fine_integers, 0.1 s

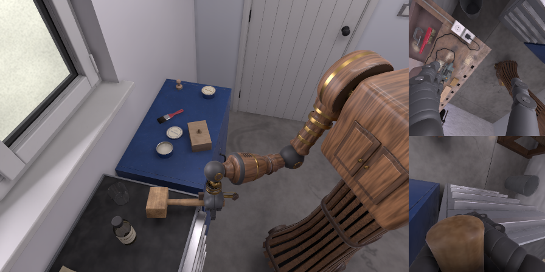R 556 -137 944, 13 34 -93, 25 90 36, 0, tips 0 -14 140, 23 -30 56, 0 -6 146, -23 -32 53. L 511 688 1454, 0 0 -100, 0 -100 0, 126, tips 0 76 145, 23 -74 147, 0 -74 147, -23 -74 147. Camera 704 226 1925, -20 -61 -76, -95 32 -1
55597,-13677,94421,4142,29779,5458,0,0,-1382,14003,2303,-2961,5584,0,-602,14615,-2303,-3220,5269,51056,68823,145389,31406,4,-32,12610,0,7575,14485,2303,-7410,14652,0,-7410,14652,-2303,-7410,14652

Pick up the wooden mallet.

55204,-16934,98601,5389,28149,5402,0,0,1118,13203,2303,1039,2084,0,-757,2193,-2303,1254,1958,50850,68768,145509,31416,8,-1,12610,0,7575,14485,2303,-7410,14652,0,-7410,14652,-2303,-7410,14652
